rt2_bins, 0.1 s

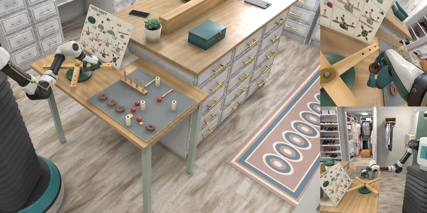R 480 -441 883, 0 0 -100, 62 -79 0, 20, tips 17 23 107, 17 69 108, 6 45 63, -10 43 55, -22 42 51. Base. Camera -996 -1147 2088, 71 14 -69, 21 -98 2

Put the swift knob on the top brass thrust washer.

0 129 132 130 128 128 133 244 128 128 128 128 128 128 128 128 128 128 128 128 128 128 128 128 128 128
